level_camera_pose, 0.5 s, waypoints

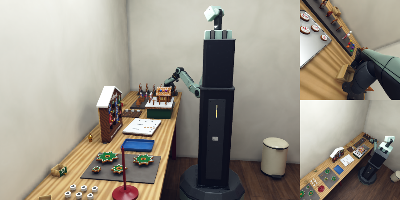R 187 668 2674, 10 94 33, -96 0 28, 34, tips 19 20 149, 20 92 150, 8 54 76, -13 52 68. Base. Camera 1611, -1 28 96, 100 2 0
R547667919510594533404500528034t500500500i500500500m500500500r500500500 B500500500

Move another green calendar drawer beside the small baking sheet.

R549665913523594526426500567019t501516498i502484498
